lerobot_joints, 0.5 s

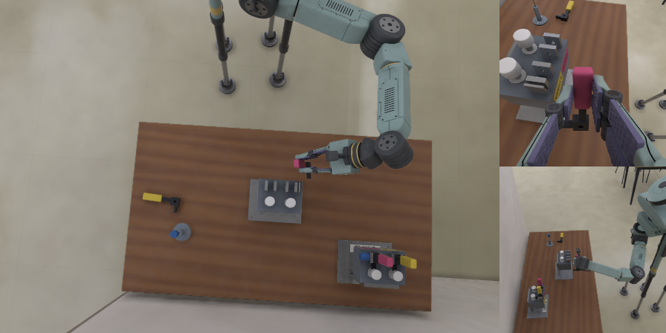R joints -64 89 69 85 49 94 63, 726 54 196, -6 -72 -70, -100 6 2, 22. Torso joints 618. Base. Camera 825 -119 1146, -12 2 -99, 13 99 0
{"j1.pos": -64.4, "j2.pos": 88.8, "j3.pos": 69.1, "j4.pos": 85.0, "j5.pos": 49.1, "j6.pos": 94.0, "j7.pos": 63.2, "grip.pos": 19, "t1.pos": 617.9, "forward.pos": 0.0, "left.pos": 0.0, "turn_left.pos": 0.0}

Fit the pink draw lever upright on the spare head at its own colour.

{"j1.pos": -63.0, "j2.pos": 77.5, "j3.pos": 62.9, "j4.pos": 91.1, "j5.pos": 37.8, "j6.pos": 83.5, "j7.pos": 59.1, "grip.pos": 0, "t1.pos": 617.9, "forward.pos": 0.0, "left.pos": 0.0, "turn_left.pos": 0.0}
